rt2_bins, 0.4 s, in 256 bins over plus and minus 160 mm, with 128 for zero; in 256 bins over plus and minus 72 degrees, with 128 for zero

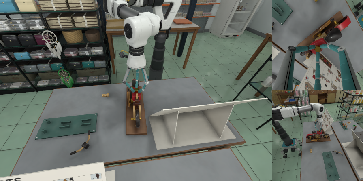R 708 -353 982, 0 0 -100, -29 96 0, 19, tips 0 -16 198, 14 8 199, -13 8 199. Base. Camera 1154 -423 1411, -71 11 -69, 15 99 0

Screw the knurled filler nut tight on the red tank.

0 128 128 128 128 128 62 248 128 129 128 127 128 127 128 128 128 128 128 128
